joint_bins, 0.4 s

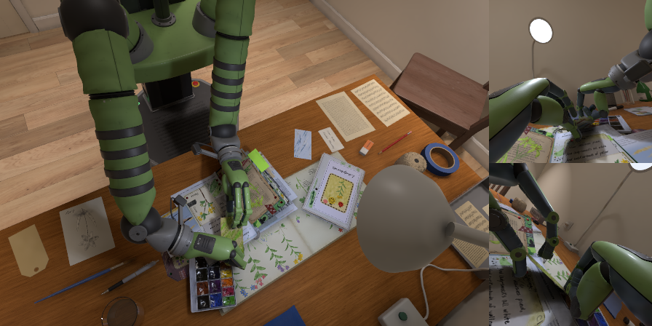R joints -10 61 -35 77 -73 -53 46, 843 -184 29, 39 30 -87, 60 64 49, 0, tips 22 48 91, 15 41 144, 7 34 81. L joints -38 69 -15 98 18 -68 11, 757 -146 60, 72 -41 -56, -65 -13 -75, 24, tips 15 -21 147, 23 -61 144, 6 -59 144. Torso joints 363. Camera 918 -281 734, -37 32 -87, 50 86 10

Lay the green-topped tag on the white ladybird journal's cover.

128 128 128 128 128 128 128 0 128 128 128 128 128 128 128 128 128 128 129 128 128 128 126 128 43 128 131 128 128 132 128 128 131 128 128
